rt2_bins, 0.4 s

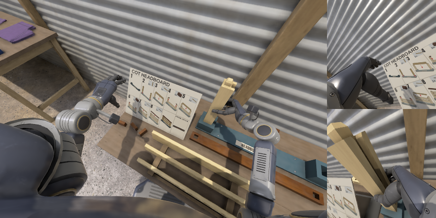R 527 -147 911, 22 82 -53, 97 -25 1, 43, tips 15 16 124, 22 74 125, 5 74 125, -12 75 122, -27 68 109. L 420 299 1003, 56 0 -83, -83 1 -56, 96, tips 15 12 123, 21 -106 124, 4 -106 125, -13 -107 122, -28 -104 102. Base. Camera 101 18 1449, 53 14 -83, 25 -97 0

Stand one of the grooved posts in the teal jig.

0 128 128 117 128 128 128 180 128 128 128 128 128 128 128 128 128 128 128 128 128 128 128 128 128 128 128 128 128 0 128 128 128 128 128 128 128 128 128 128 128 128 128 128 128 128 128 128
